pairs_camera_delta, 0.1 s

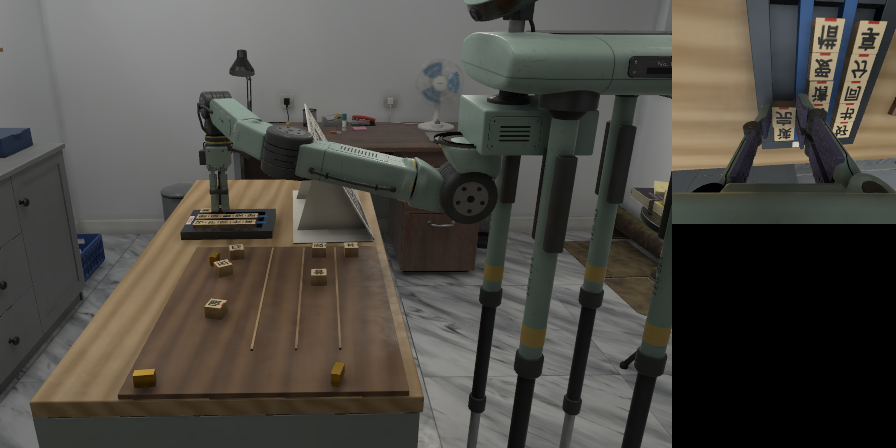R -296 -56 1451, 0 96 27, 5 27 -96, 29. Base. Camera 508, 0 -94 -35

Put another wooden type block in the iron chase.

position x=-2 y=+7 z=+0 rotation rx=+4.0 ry=-0.1 rz=+0.2 grip=-8 | base forward=+0 left=+0 turn_left=+0.0
